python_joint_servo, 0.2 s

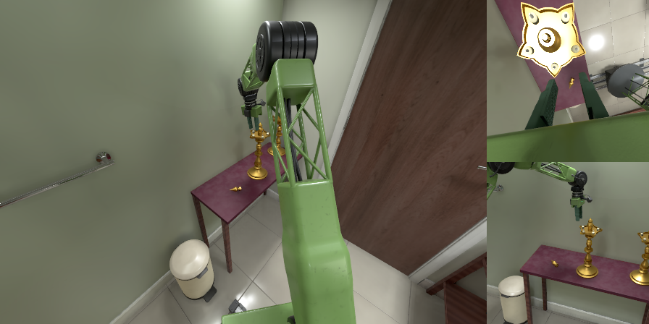R joints -1 36 80 -11 65 59, 933 -20 1081, -1 -17 -99, -79 -60 11, 39. Torso joints 566. Base. Head -9 35. Camera 26 182 1504, 81 -12 -58, -15 -99 0
arm.servo_j([-0.024, 0.627, 1.395, -0.184, 1.142, 1.021])
arm.gripper.move(0.039)
torso.move(0.566)
base.move(0.000, 0.000, 0.000)
head.move(-0.150, 0.619)

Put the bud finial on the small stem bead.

arm.servo_j([-0.076, 0.634, 1.489, -0.308, 1.094, 1.268])
head.move(-0.148, 0.620)
